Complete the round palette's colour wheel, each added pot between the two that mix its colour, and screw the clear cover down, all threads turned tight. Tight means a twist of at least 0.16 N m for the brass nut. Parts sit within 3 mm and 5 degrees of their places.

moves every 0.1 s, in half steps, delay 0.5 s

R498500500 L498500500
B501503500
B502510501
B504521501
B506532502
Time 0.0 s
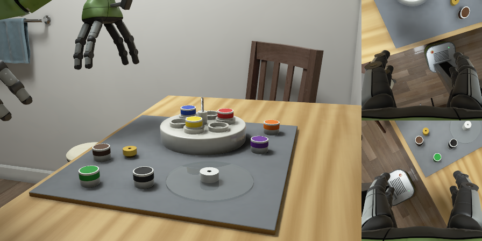C517 R427538398536589528569496427126t518426647i518574647m482574647r482426647e332501393 L456538483506599485440491420126t518574647i518426647m482426647r482574647e382505482

B508542503
B509550504
B510556503
B511559503
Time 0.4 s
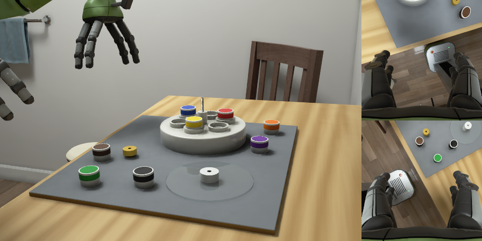C517 R429538400536589529569496427126t518426647i518574647m482574647r482426647e334501396 L457537485506599485440492420126t518574647i518426647m482426647r482574647e384505485

B511562504
B511562505
B511560504
B511556503
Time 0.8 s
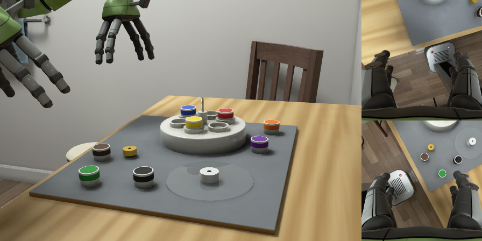C517 R439538416535589529569496428126t518426647i518574647m482574647r482426647e341501408 L466538502506599485441491420126t518574647i518426647m482426647r482574647e391505497

B509551503
B508544503
B506535503
B505525502
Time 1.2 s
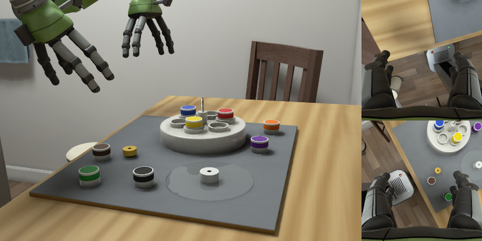C517 R454538442535589529570496429126t518426647i518574647m482574647r482426647e358501435 L481538528506599485442491419126t518574647i518426647m482426647r482574647e407505525

B503514501
hold
hold
hold
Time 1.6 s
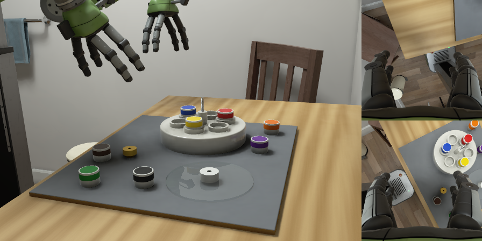C517 R464538460535589529571496430126t518426647i518574647m482574647r482426647e368501452 L490538546506599485443491419126t518574647i518426647m482426647r482574647e416505542

L498498500
hold
hold
hold
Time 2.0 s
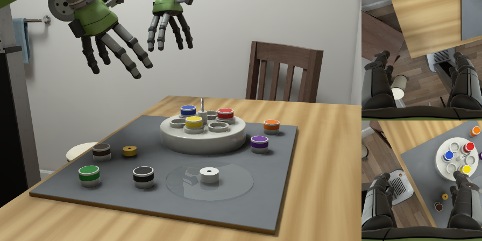C517 R466538463535589529571496430126t518426647i518574647m482574647r482426647e370501455 L492538549506599485443491419126t518574647i518426647m482426647r482574647e418505545

hold
hold
hold
R519498490500504500500t500505500i500495500m500495500r500505500
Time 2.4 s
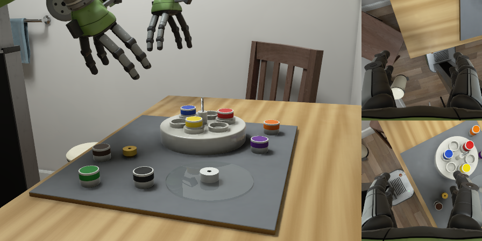C517 R466538462535589529571496430126t518426647i518574647m482574647r482426647e370501455 L492538548506599485443491419126t518574647i518426647m482426647r482574647e418505545

R544496483500510500500t500510500i500490500m500490500r500510500
R571498472502518498500t500511500i500489500m500489500r500511500
R587506464502526498500t500509500i500489500m500489500r500511500
R594510459502532498500t500507500i500489500m500489500r500511500
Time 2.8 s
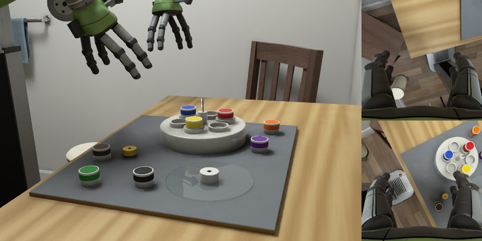C517 R466538463535589529571496430126t518426647i518574647m482574647r482426647e370501455 L492538549506599485443491419126t518574647i518426647m482426647r482574647e418505545

R594512459502536498500t500505500i500489500m500489500r500511500
R590512462502536498500t500505500i500489500m500489500r500511500
R585514464502538498500t500506500i500489500m500489500r500511500
R581516465502538496500t500508500i500489500m500489500r500511500
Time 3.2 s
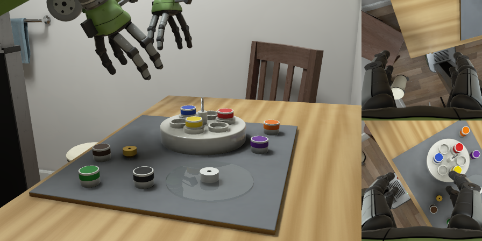C517 R476538458538589527564496424109t518437647i518562647m482562647r482437647e378502454 L491538549506599485443491419126t518574647i518426647m482426647r482574647e418505545

R579518465502538496500t500509500i500489500m500489500r500511500
R581520465502538496500t500509500i500489500m500489500r500511500
R583524465500538498500t500509500i500489500m500489500r500511500
R582530463500536498500t500508500i500495500m500495500r500505500
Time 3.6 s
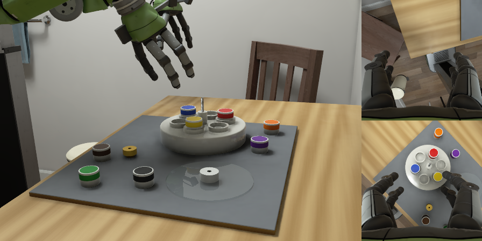C517 R496540450543588519544498410088t518445647i518549647m482549647r482451647e393504451 L492538548506599485443491419126t518574647i518426647m482426647r482574647e418505545

R584536462502536496500t500510500i500496500m500496500r500504500
R579546465502534496500t500503500i500494499m500494499r500506499
R571552470502528498500t500513497i500477494m500477494r500523494
R552550478500520498500t500505500i500500499m500500499r500500499
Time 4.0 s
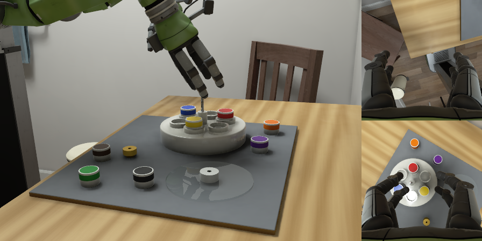C517 R515545441548588506515499401061t518457647i518534647m482534647r482466647e410503449 L492538548506599485443491419126t518574647i518426647m482426647r482574647e418505545

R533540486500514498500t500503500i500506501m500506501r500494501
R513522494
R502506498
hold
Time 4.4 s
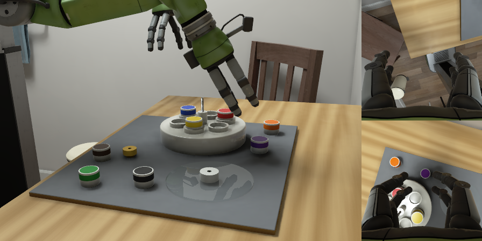C517 R532555434549587497492500400041t518467646i518524646m482524646r482476646e425501447 L492538548506599485443491419126t518574647i518426647m482426647r482574647e418505545

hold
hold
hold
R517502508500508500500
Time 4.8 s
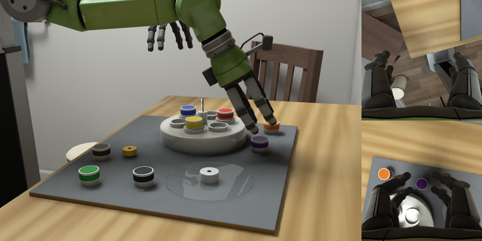C517 R537560432549587494486500401043t518470646i518529647m482529646r482471646e430500446 L492538549506599485443491419126t518574647i518426647m482426647r482574647e417505545

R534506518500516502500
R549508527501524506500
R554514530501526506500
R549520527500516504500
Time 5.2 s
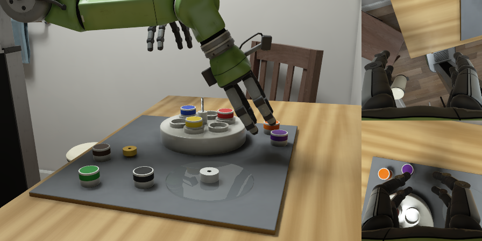C517 R537560432549587493486500401043t518470646i518530647m482530647r482470647e430500447 L492538549506599485443491419126t518574647i518426647m482426647r482574647e418505545

R537528522
R519526512
R505522506
R496512500
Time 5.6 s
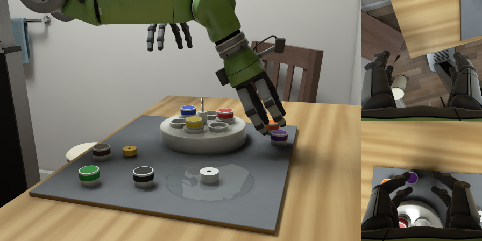C517 R546562436545588487472500404044t518470646i518530647m482530647r482470647e442493449 L492538548506599485443491418126t518574647i518426647m482426647r482574647e418505545

hold
hold
hold
R498500498500502500500
